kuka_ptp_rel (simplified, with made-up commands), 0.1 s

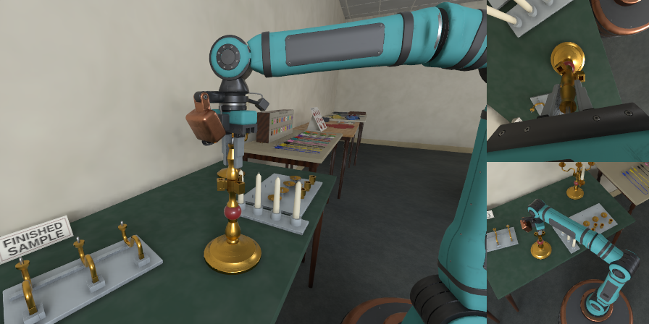R joints -44 -4 99 0 84 -55, 463 391 263, 0 0 -100, -99 -16 0, 26. Base. Camera 35 679 411, 77 -58 -28, -60 -80 1

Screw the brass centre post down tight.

PTP_REL {A1 -0.03, A2 0.01, A3 -0.01, A4 -0.03, A5 0.00, A6 11.39}
GRIP(18.3)
